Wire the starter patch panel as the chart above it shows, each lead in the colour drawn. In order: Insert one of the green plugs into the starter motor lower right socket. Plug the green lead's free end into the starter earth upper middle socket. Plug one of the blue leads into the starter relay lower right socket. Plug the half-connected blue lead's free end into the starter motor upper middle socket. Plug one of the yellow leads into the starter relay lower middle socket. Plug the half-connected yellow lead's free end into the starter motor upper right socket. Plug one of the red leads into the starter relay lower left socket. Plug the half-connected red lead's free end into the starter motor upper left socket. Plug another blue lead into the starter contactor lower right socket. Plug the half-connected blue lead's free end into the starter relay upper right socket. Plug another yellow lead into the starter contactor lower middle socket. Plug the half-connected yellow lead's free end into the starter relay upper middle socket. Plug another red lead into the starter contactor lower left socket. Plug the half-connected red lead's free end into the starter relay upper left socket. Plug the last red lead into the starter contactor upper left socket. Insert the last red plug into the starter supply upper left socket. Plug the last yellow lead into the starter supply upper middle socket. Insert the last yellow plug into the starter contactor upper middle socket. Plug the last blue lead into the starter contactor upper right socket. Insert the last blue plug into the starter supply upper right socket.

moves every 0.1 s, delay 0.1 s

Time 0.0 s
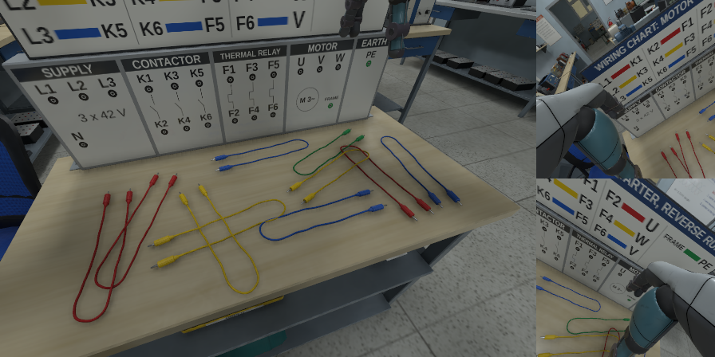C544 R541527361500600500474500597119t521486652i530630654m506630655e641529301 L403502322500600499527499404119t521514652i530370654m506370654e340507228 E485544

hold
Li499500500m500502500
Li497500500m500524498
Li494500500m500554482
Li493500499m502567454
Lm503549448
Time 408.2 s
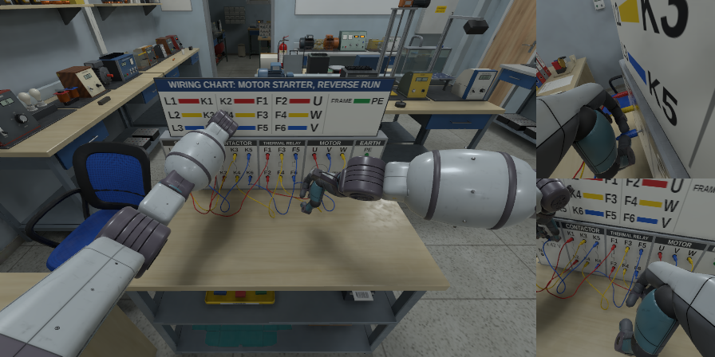C538 R524629378458591504509500600013t524535633i526582636m509554592e642557291 L424637446493595531600505506000t525457633i530432637m509444578e425604321 E500538

hold
hold
hold
Lt503488494i501512493
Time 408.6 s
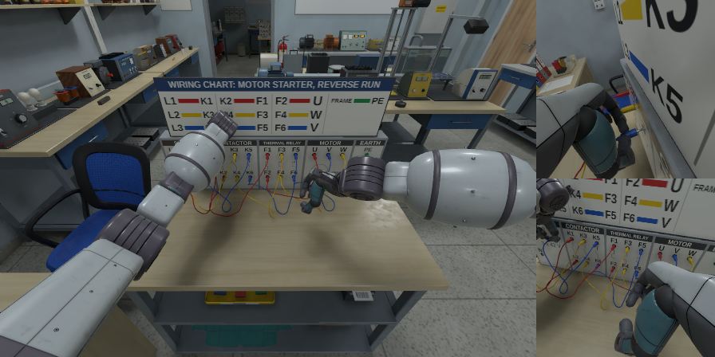C538 R524629378458591504509500600013t524535633i526582636m509554592e642557291 L424637445493595531600505506000t525457633i529432636m509444578e424605320 E500538

Lt502490495i500510494
hold
hold
hold
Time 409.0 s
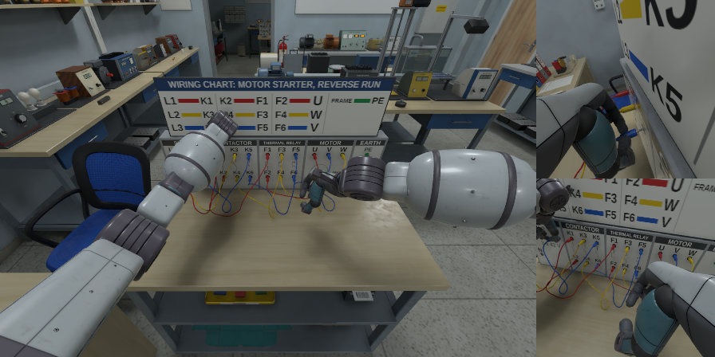C538 R524629378458591504509500600013t524535633i526582636m509554592e642557291 L424638445493595531600505506000t525457633i527432636m509444578e424604320 E500538

hold
hold
hold
hold
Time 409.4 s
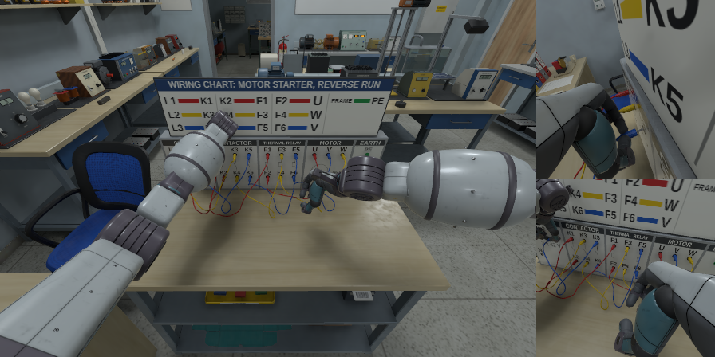C538 R524629378458591504509500600013t524535633i526582636m509554592e642557291 L424638445493595531600505506000t525457633i527432636m509444578e424604320 E500538

hold
hold
hold
hold
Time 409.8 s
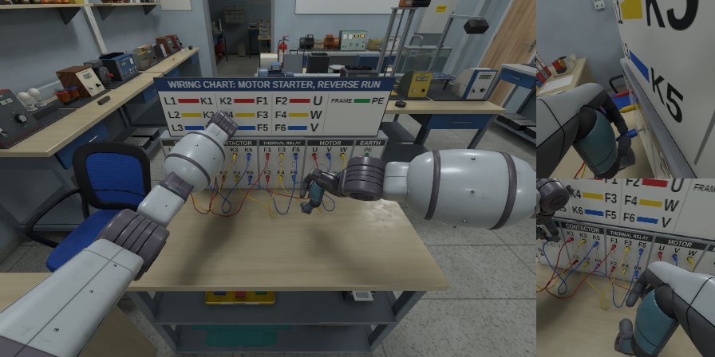C538 R524629378458591504509500600013t524535633i526582636m509554592e642557291 L424638445493595531600505506000t525457633i527432636m509444578e424604320 E500538

hold
hold
hold
hold
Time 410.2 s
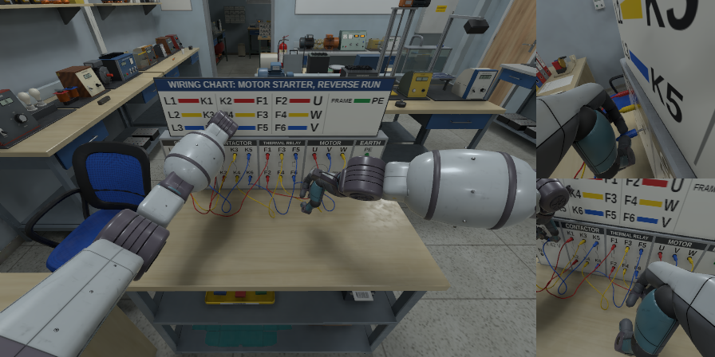C538 R524629378458591504509500600013t524535633i526582636m509554592e642557291 L424638445493595531600505506000t525457633i527432636m509444578e424604320 E500538

hold
hold
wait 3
L500500498499501500500
L500500497
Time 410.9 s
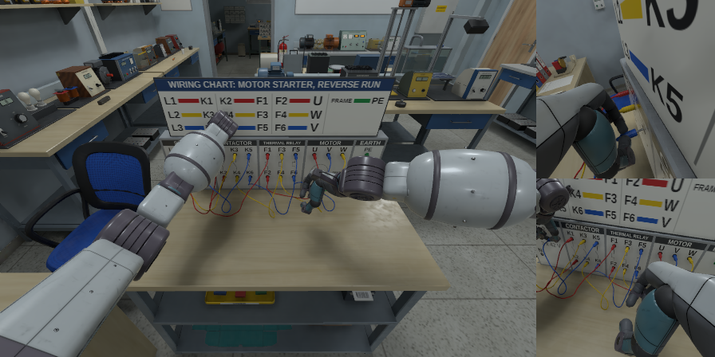C538 R524629378458591504509500600013t524535633i526582636m509554592e642557291 L424638445493595531600505506000t525457633i527432636m509444578e424605320 E500538

L499500499498502500500
L499500502498503500500
L499499504498503500500
L500500505
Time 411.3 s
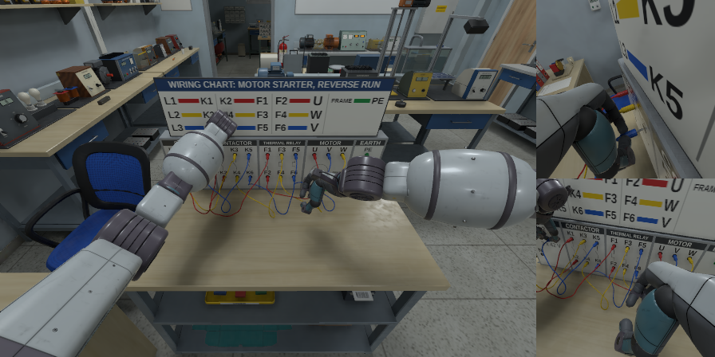C538 R524629378458591504509500600013t524535633i526582636m509554592e642557291 L424638445494596528600505502000t525457633i527432636m509444578e424604320 E500538

L500499505
L500500505t502488494i502511493
L500501500t503485492i503514491m500500501
hold
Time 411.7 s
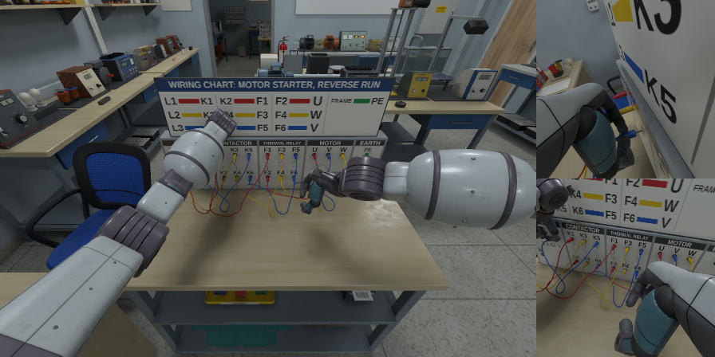C538 R524629378458591504509500600013t524535633i526582636m509554592e641557292 L424637446494596528600505502000t524457633i527432636m509444578e424603321 E500538

Lt503485493
hold
hold
hold
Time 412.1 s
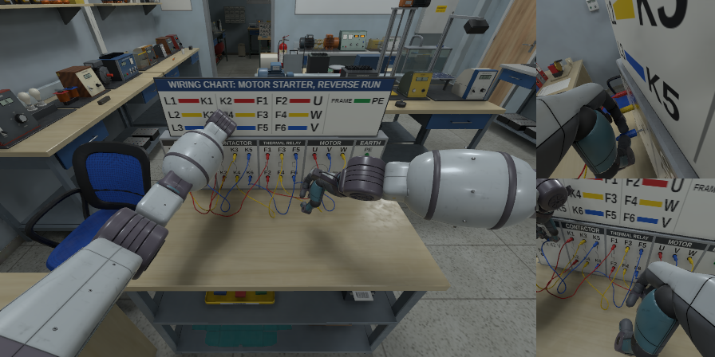C538 R524629378458591504509500600013t524535633i526582636m509554592e642557291 L424638445494596528600505502000t525456633i529432636m509444579e424604320 E500538

Lt503484492i502516490
Lt503482490i502518488
Lt503480489i503520487
Lt504480489
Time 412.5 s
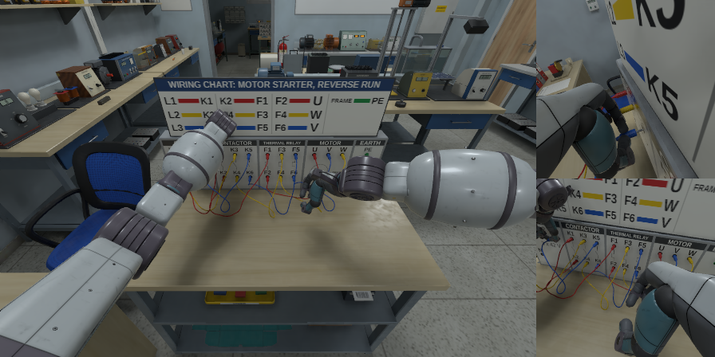C538 R524629378458591504509500600013t524535633i526582636m509554592e642557291 L424638445494596528600505502000t525456633i528432636m509444579e424604320 E500538

L500501499
L500502498501499500500
L500503498501498500500i504519487
L501502501502497500500t503484492i503515490m500500499
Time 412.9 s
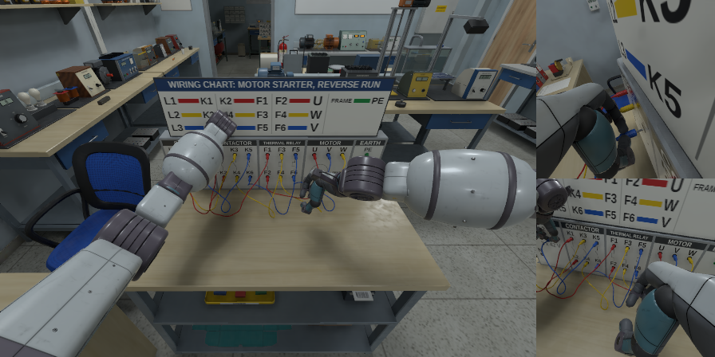C538 R524629378458591504509500600013t524535633i526582636m509554592e642557291 L424638444494596529600505503000t525457633i528432636m509444579e424605320 E500538

L501501503502497500500t502488494i502512493m500500498
L501501504501498500500t502491496i502509495
L501500506t502490495i502510494m500500499
L501500507t503487494i503512493m500500501
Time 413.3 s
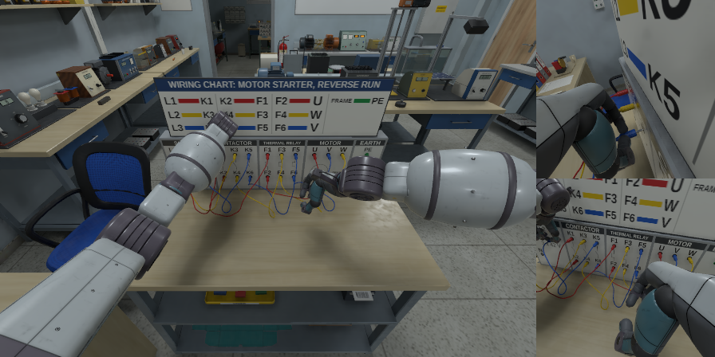C538 R524629378458591504509500600013t524535633i526582636m509554592e641557292 L424639446493595530600505506000t524457633i527432636m509444577e425604321 E500538

L500501500t503485492i503515491
Li503516490
Lt503485492
hold
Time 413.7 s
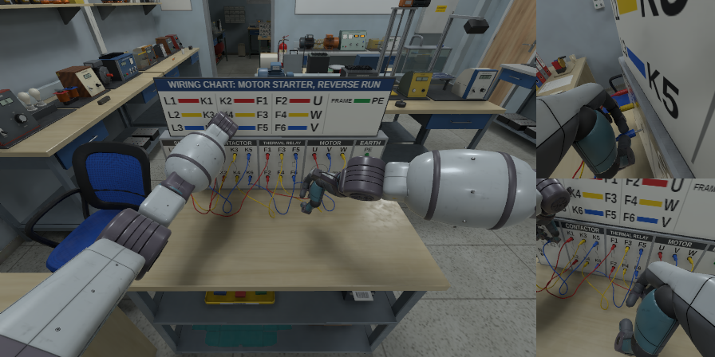C538 R524629378458591504509500600013t524535633i526582636m509554592e642557291 L424639445493595531600505506000t525457633i527432636m509444578e426604320 E500538

hold
hold
Lt502487494i502512493
Lt502490495i502509494
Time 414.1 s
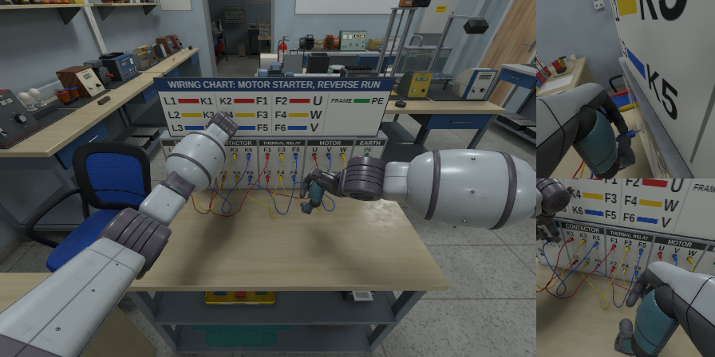C538 R524629378458591504509500600013t524535633i526582636m509554592e642557291 L424639446493595531600505506000t525457633i527432636m509444578e426604320 E500538

hold
hold
hold
L500501490
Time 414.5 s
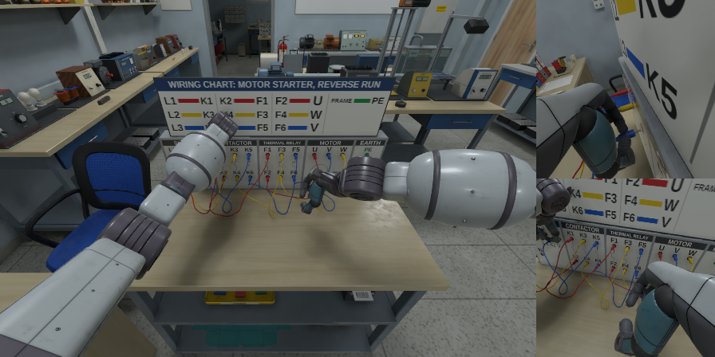C538 R524629378458591504509500600013t524535633i526582636m509554592e642557291 L424639445493595530600505506000t525457633i527432636m509444578e426604320 E500538

L501503480
L502507468500503500500i502511494
L504509460500507500500t502487494i502513493
L509514457500512500500t502485493i503514492e466538464
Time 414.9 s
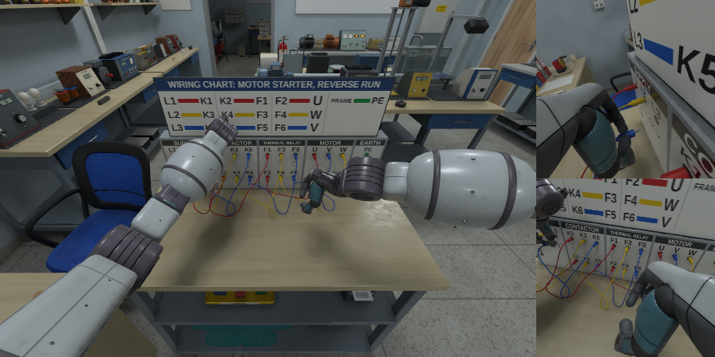C538 R524629378458591504509500600013t524535633i526582636m509554592e641557291 L425640436494595531600505503000t525457633i527432636m509444578e421611315 E500538

L514517459500517499500t503483491i504516490e466534462
L519520462499520499500t503481490i504518489e469530462
L522521465499521499500t503480489i504520487e473525464
L525523467499521499500
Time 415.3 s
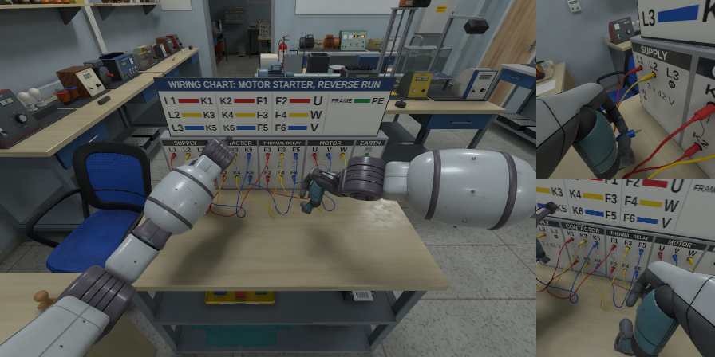C538 R524629378458591504509500600013t524535633i526582636m509554592e642557291 L433649418503595532597505475000t525457633i527432636m509444578e405629296 E500538

L526522469499522498500
L526522469499522498500
L525522469499522499500
L526522469499522499500e477509472
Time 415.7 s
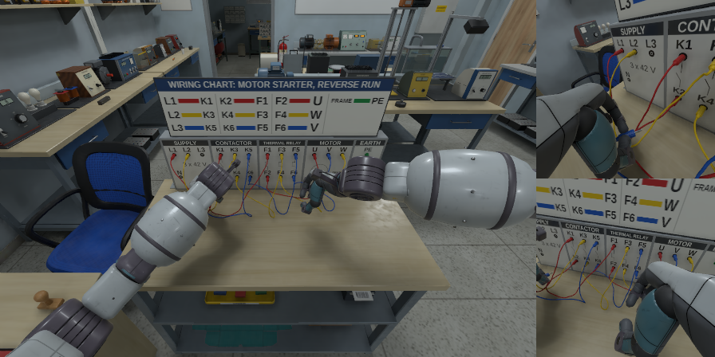C538 R524629378458591504509500600013t524535633i526582636m509554592e642557291 L445658404514595528584504446000t525457633i528432636m509444578e396636283 E500538

L526522469499521499500e477507474
L526522469499521499500e479505475
L527523469499521499500
L527524470499520498500
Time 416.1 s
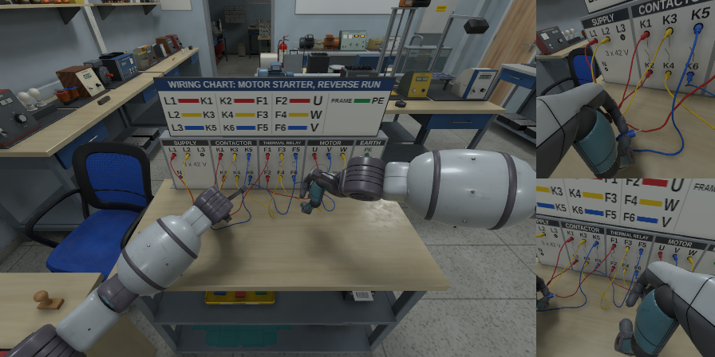C538 R524629378458591504509500600013t524535633i526582636m509554592e642557291 L456667391522595521565503424000t525457633i528432636m509444578e388638273 E500538

L526527470499517498500
L523528473499511499500
L518528479499506499500t502481490i503518488e500508486
L510525488t502483491i503516489e501506491
